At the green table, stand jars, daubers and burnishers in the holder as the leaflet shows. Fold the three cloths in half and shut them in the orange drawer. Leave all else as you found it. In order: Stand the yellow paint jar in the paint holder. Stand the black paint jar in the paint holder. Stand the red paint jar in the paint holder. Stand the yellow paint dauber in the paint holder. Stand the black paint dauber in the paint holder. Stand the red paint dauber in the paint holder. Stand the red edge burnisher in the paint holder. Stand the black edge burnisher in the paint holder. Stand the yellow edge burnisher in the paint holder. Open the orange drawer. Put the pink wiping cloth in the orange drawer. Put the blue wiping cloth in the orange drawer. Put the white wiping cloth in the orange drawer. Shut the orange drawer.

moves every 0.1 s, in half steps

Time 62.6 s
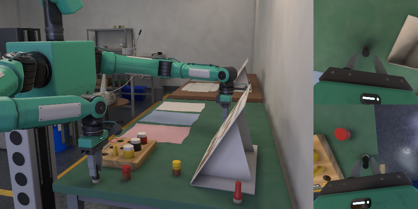C512 R449604469500600500473500404031e390537399 L580596585500600500473500404051e511539647

R497498501500500500496
R499498502500500500496
R499498502500500500496
R500498500501500498496
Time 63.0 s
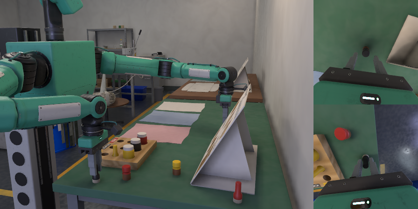C512 R449604469500600500473500404023e390537399 L580596585500600500473500404051e511539647

R500498500501500498496
R497498501500500500496
R497500501500500500496
R499500502500500500496
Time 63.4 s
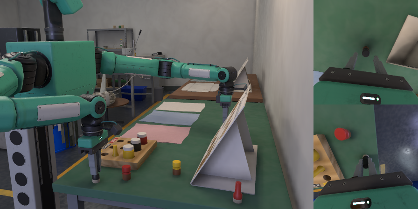C512 R449604469501600500473500404015e389537399 L580596585500600500473500404051e511539647

R499498502500500500496
hold
R497498501500500500496
R497500501500500500505
hold
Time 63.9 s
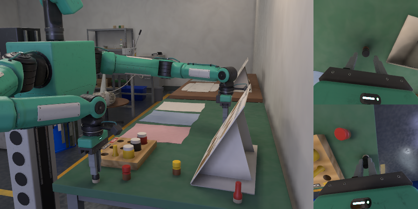C512 R449604469500600500473500404014e389537399 L580596585500600500473500404051e511539647

hold
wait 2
R499492502
R499482502
R499470502
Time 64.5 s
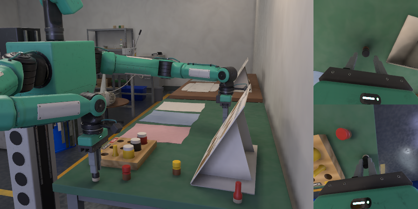C512 R449603469500600500473500404014e389536399 L580596585500600500473500404051e511539647

R498460503
R501450510
R504446521499500502500
R511448537
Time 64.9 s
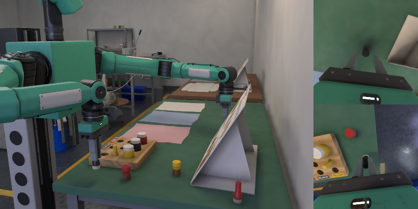C512 R450592472500600500472500404014e391534399 L579596585500600500473500404051e511539647

R514454550e575490510
R516462566
R519470577
R521478585
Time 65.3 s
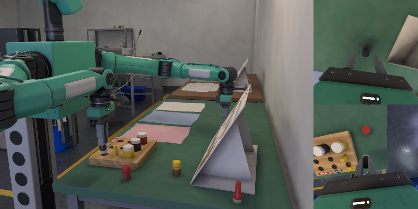C512 R453585484500600499473499404014e410533402 L580596585500600500473500404051e511540647

R523484589
R524490592e619506555
R526496593e613504561
R525498594e607504567
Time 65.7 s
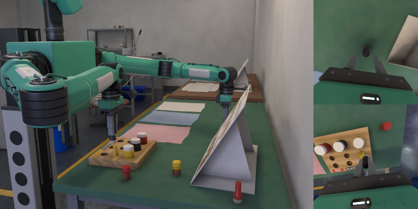C512 R459583505499600499472499404014e435534414 L580596585500600500473500404051e511539647

R524500592e598506573
R520506582
R518512571
R514520555
